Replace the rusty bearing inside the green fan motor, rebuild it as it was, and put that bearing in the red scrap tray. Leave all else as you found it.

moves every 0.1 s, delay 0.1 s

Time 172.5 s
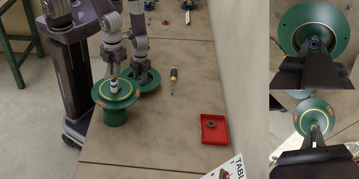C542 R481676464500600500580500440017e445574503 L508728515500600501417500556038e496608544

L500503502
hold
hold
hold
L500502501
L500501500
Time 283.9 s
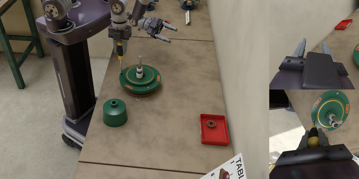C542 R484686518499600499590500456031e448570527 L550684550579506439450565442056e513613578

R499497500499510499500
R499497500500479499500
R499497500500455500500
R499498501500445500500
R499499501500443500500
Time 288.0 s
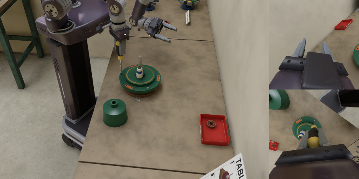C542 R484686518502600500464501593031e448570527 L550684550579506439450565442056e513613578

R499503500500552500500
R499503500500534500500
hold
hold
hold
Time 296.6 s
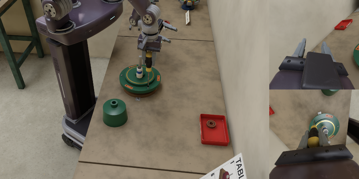C542 R517685493500600501400500502031e467584513 L550684550579506439450565442056e513613578

R499499500500442499500
R499499501500443500500
R499499501500446500500
R499501500500467500500
R499504500500489500500
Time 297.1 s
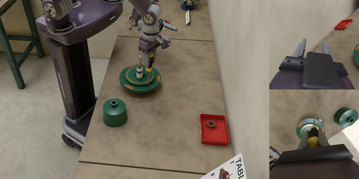C542 R517685493499600501440500420031e467584514 L550684550579506439450565442056e513613578

hold
hold
R499502500500524500500
R499502500500549500500
R498502500499558500500
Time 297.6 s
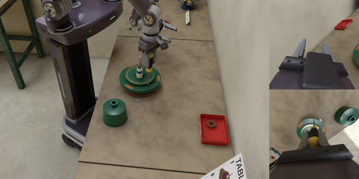C542 R517685493500600502417501444031e468585513 L550684550579506439450565442056e513613578

R498502500499559500500
R499502500500558500500
R499502500500559500500
R499502500499558500500
R498502501499559500500
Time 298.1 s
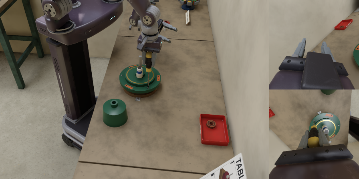C542 R517685493501600501412500547031e467584513 L550684550579506439450565442056e513613578

R498502500499559500500
R499502500500559500500
R499502500500558500500
R499502500499559500500
R498502501499559500500
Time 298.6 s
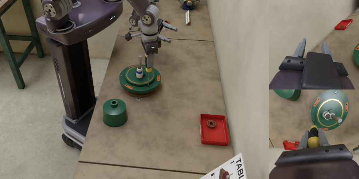C542 R517685494502600500501500600031e467584514 L550684550579506439450565442056e513613578

R498502500500559500500
R499502500500559500500
R499502500500559500500
R499502500499559500500
R499502500499559500500
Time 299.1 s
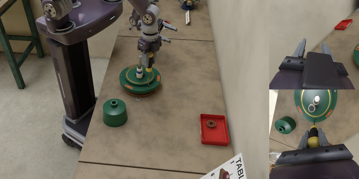C542 R517685494501600499590500545031e467584514 L550684550579506439450565442056e513613578

R499502500499558500500
R498502500500558500500
R498502500500558499500
R499501500499555500500
R499499500499535500500
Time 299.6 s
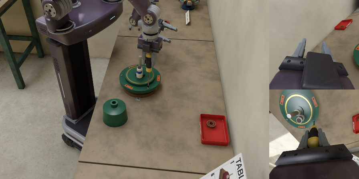C542 R517685494499600499582500443031e468585514 L550684550579506439450565442056e513613578

R499497500500509500500
R498496500500479500500
R498497501500454500500
R498498501500444500500
R499499501500442500500
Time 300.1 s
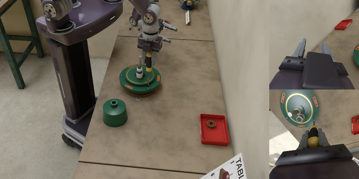C542 R517685494500600499599500486031e467584514 L550684550579506439450565442056e513613578

R499499501500443500500
R499499500500442500500
R499499500501442500500
R499499500501442500500
R499499500500443500500
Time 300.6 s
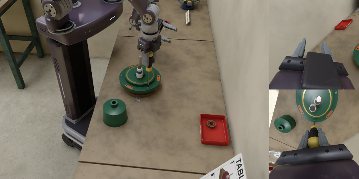C542 R517685494501600499558500581031e466584514 L550684550579506439450565442056e513613578

R498499500500443500500
R498499500500443500500
R499499500500442499500
R499499500500442499500
R499499500500442500500
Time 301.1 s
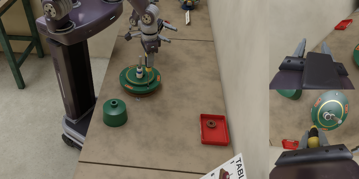C542 R517685493502600501455500589031e466583514 L550684550579506439450565442056e513613578

R499499500500443500500
R500499501500442500500
R500499501500442500500
R499499500500442500500
R499499500500443499500
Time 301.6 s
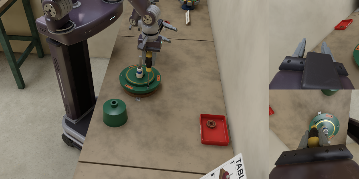C542 R517685493500600501400500501031e467584513 L550684550579506439450565442056e513613578

R499499500500442499500
R499499501500442500500
R499499501500447500500
R500501500500467500500
R499504500
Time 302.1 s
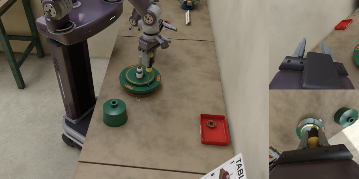C542 R517685493499600501440500420031e467585514 L550684550579506439450565442056e513613578

hold
hold
R499502500500524500500
R499502500500549500500
R498502500500557500500
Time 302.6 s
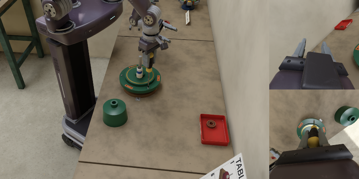C542 R517686493500600501417500444031e467585513 L550684550579506439450565442056e513613578

R498502500500558500500
R499502501499559500500
R499502501499559500500
R499502500500558500500
R499502500500558500500
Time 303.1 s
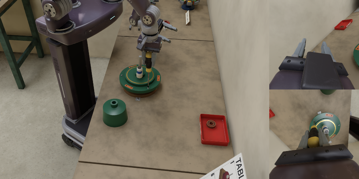C542 R517686494501600501412500548031e467584513 L550684550579506439450565442056e513613578

R499502500500559500500
R499502500499559500500
R499502500499559500500
R499502500499559500500
R498502500499559500500
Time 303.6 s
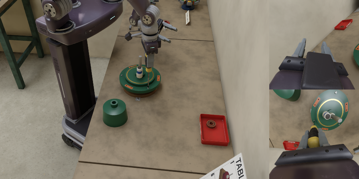C542 R517686494501600500502500600031e467584514 L550684550579506439450565442056e513613578

R498502500499559499500
R498502500500559500500
R499502500500559500500
R499502500499559500500
R499502500499558500500
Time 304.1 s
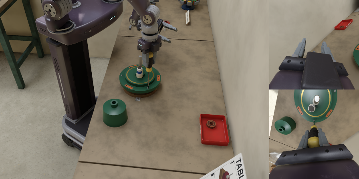C542 R517686494501600499590500544031e467584514 L550684550579506439450565442056e513613578

R499502500500558500500
R499502500500559500500
R499502500500559500500
R499501500499555500500
R498499500499535500500
